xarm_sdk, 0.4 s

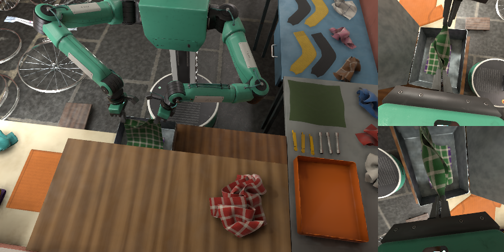R 605 -173 210, 22 6 -97, 98 -1 22, 3. L 598 -17 222, 19 -45 -87, -98 0 -21, 3. Base. Camera 1160 219 1277, -46 -7 -88, -13 99 -1
right.set_servo_cartesian([605.0, -172.5, 210.1, 167.4, -3.7, 90.2])
right.set_gripper_position(21)
left.set_servo_cartesian([597.7, -16.8, 222.1, -166.3, -25.9, -95.9])
left.set_gripper_position(21)
base.move(0.0, 0.0, 0.0)

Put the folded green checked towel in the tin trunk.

right.set_servo_cartesian([571.4, -172.2, 177.7, 171.0, -3.9, 90.1])
right.set_gripper_position(12)
left.set_servo_cartesian([563.2, -16.6, 189.0, -170.8, -26.4, -93.9])
base.move(0.0, 0.1, 0.0)
